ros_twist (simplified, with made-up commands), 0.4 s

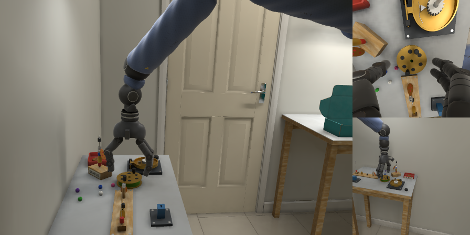R 760 -629 60, 1 1 -100, -90 43 0, 104, tips 0 -64 176, 15 62 178, -15 62 178. Base. Camera 1007 336 505, -39 -89 -25, -92 39 5

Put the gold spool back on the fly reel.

twist: {linear: {x: -0.004, y: -0.002, z: -0.026}, angular: {x: 0.00, y: 0.00, z: 0.00}}
gripper: {position: 0.104}
thumb: {thumb_x: 0.000, thumb_y: 0.000, thumb_z: 0.000}
index: {index_x: 0.000, index_y: 0.000, index_z: 0.000}
middle: {middle_x: 0.000, middle_y: 0.000, middle_z: 0.000}
cmd_vel: {linear: {x: 0.000, y: 0.000}, angular: {z: 0.000}}
